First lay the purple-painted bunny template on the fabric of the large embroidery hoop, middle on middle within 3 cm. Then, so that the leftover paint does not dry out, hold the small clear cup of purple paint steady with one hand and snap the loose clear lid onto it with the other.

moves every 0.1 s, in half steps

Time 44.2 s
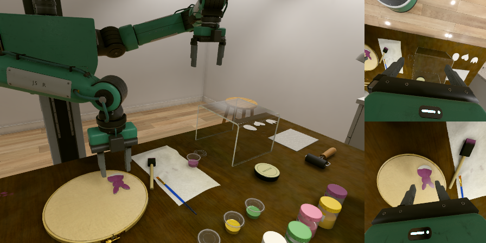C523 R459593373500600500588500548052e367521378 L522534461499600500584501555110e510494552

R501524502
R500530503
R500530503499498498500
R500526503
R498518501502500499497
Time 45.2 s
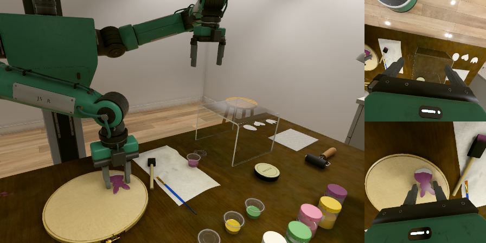C523 R459603373500600500588500548041e368527379 L522534461499600500584501555110e510494552

hold
hold
R497502503
R497500503502500499497
hold
R498500501500500500497
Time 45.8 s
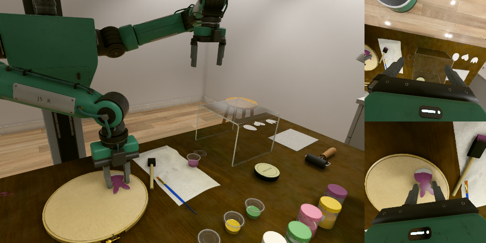C523 R459603373500600500588500548038e368527379 L522534461499600500584501555110e510494552

hold
R497500503500500500497
hold
R497500500502500499497
hold
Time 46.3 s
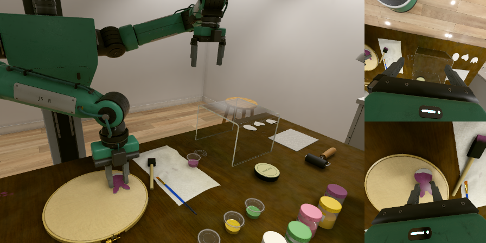C523 R459603373500600500588500548030e369527379 L522534461499600500584501555110e510494552

R497500500500500500497
hold
hold
hold
R497486500500500500497
R493472495e499480498
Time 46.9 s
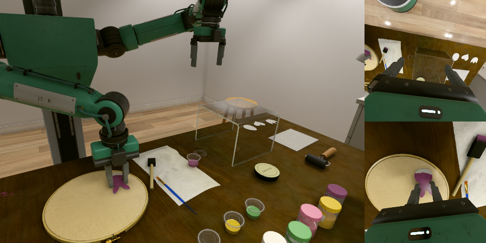C523 R459602373500600500588500548029e369527379 L522534461499600500584501555110e510494552

R483472470
R473480445
R466490430
R467502431
R477514457
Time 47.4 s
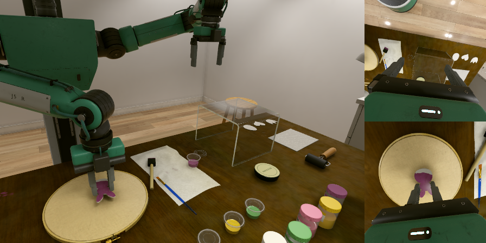C523 R453598359500600500588500548029e363525376 L522534461499600500584501555110e510494552

R489522483
R496522498
R498516501
R498508501
hold
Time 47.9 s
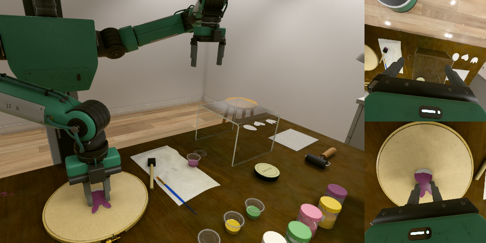C523 R451603357500600500588500548029e363528376 L522534461499600500584501555110e510494552

hold
R497502500
R497500500500500500513
R497498500
hold
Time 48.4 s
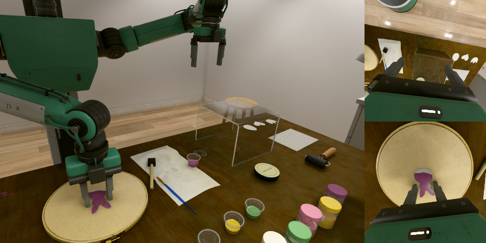C523 R452603356500600500588500548042e363528376 L522534461499600500584501555110e510495552

hold
R497496503
R497484503502502499500
R498466501503504497500 L496500498500500500496
R498452501509512495503 L490508490
R498448501518520493505 L482518478500500500490
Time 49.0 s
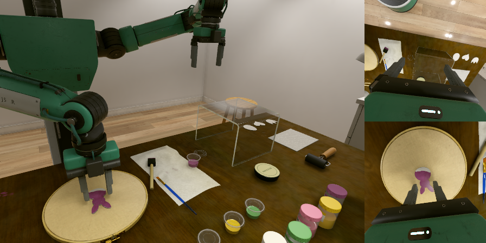C523 R452597357502600503590497544043e361526374 L522535460499600500584501555106e510494551

R505452509522526492500 L473534460
R514462517524528491500 L461550444500500500489
R519474520524528491500 L456558438e506490441
R521486522522526492503 L455560433499500498489e503488435
R523490525522526492500 L454560432e504496427
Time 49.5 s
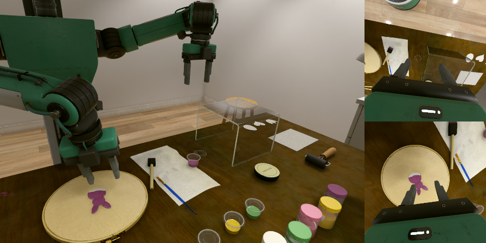C523 R456588361513596523597483518050e360527374 L512549445499600500584501555075e511492538

R526494528524528491500 L457562435500500500489e503500425
R528494531524528491500 L462566435e502506423
R528494531522526492503 L469570437497500500504e500512425
R530494533521526491500 L478576438e499518423
R528496531522528489500 L489578442499502498504e497524424
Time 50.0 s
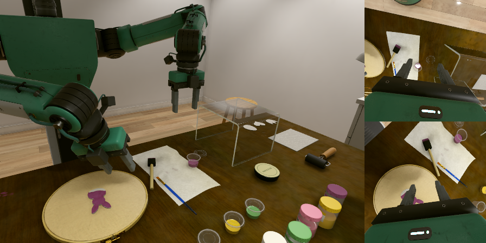C523 R465587369529588537596474488053e359532374 L503569427499600500583501555068e511494518

R528496531524528491500e498520501 L497584446e497534427
R528496531524526491503 L503586451499500498504e497540433
R530494533524526491500 L514584460e496542439
R528494531522528492500 L521578469
R527496530521528491500 L533564493
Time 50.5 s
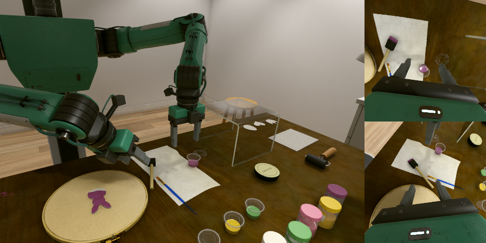C523 R474586377547576545586473457056e357537374 L506593414499600500584500555076e510504501

R527498530522526489503 L541548515
R527498530524526491500 L539530522
R529500528522528492500 L525518518e509532514
R529502528524528491500 L513506510e506528508
R530506530522528489503 L504500505502500499500
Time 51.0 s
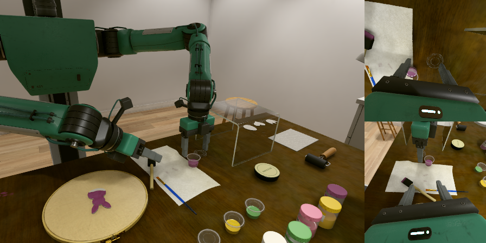C523 R481587384563563546571478433059e355546374 L514601418499600500584501555076e513512505

R535510533521526491500
R539516535522526492500e517532517
R542522535524528491500e519534520
R542524532522528489500
R538524531521526491500
